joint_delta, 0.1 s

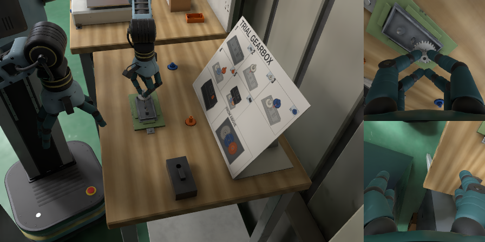R joints 73 -12 -55 67 56 -115 -25, 465 93 1032, 0 0 -100, 0 100 0, 112, tips 19 -66 131, 19 66 131, -19 66 131, -19 -66 131. L joints -51 59 37 137 -116 92 -135, 276 376 881, 1 0 -100, -94 -35 -1, 6, tips 19 11 131, 19 -11 130, -19 -7 129, -19 7 129. Torso joints 713. Base. Camera 1006 33 1589, -57 38 -73, 52 85 4

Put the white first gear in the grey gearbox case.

L498501488494491487499494t500496499i500506498m500502500r500499500 B500500500
